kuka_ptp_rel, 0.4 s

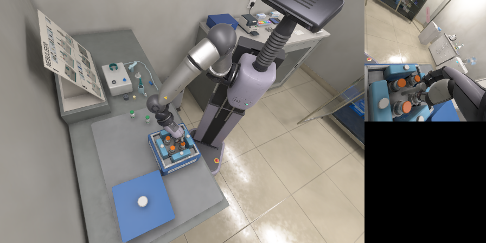R joints 149 5 -32 112 -126 66 37, 402 -242 159, 0 1 -100, 24 97 1, 12, tips 13 27 104, 20 53 105, 5 50 105, -9 36 47. Torso joints 824. Base. Camera 738 -199 806, -55 -5 -83, -31 94 15

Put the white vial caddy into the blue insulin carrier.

PTP_REL {A1 -0.17, A2 0.62, A3 0.36, A4 -0.15, A5 -0.30, A6 -0.58, A7 0.04}
GRIP(0.3)
